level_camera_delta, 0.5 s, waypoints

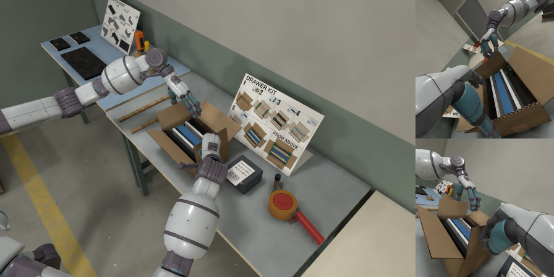R -13 844 769, -13 85 50, 25 -46 85, 0, tips 21 49 152, 30 64 154, 6 63 154. L -107 824 1006, 21 98 -4, -71 17 68, 119, tips 22 17 151, 30 -130 153, 6 -130 154. Base. Camera 1009, 0 71 70, 100 0 0

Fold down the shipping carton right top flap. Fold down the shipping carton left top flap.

R461536549500500500500t500502499i500499500m500500500 L559522461509508508490t500494502i500500500m500500500 B500500500
